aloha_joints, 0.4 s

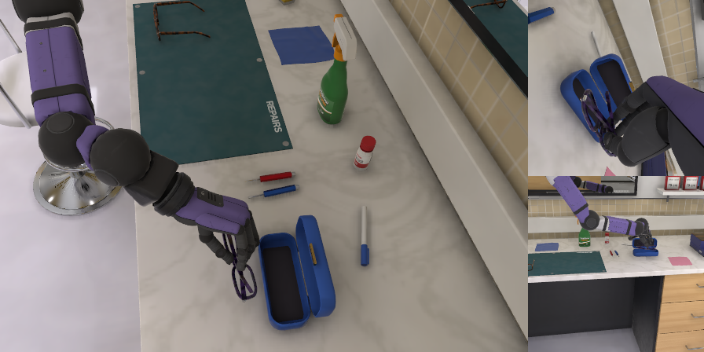R joints -6 26 61 -52 -37 -40, 565 246 96, 47 10 -88, 1 99 12, 5, tips 15 39 121, 21 61 122, 4 57 123, -12 54 119, -28 57 107. Torso joints 481. Base. Camera 865 204 721, -57 15 -81, 21 98 4
[-0.102, 0.448, 1.061, -0.912, -0.645, -0.706, 0.05, 0.015, 0.039, 0.121, 0.021, 0.061, 0.122, 0.004, 0.057, 0.123, -0.012, 0.054, 0.119, -0.028, 0.057, 0.107, 0.481, 0.000, 0.000, 0.000]

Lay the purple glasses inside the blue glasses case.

[-0.120, 0.464, 1.042, -0.841, -0.639, -0.721, 0.00, 0.016, 0.052, 0.116, 0.020, 0.053, 0.120, 0.004, 0.052, 0.120, -0.012, 0.054, 0.119, -0.028, 0.057, 0.107, 0.481, 0.000, 0.000, 0.000]
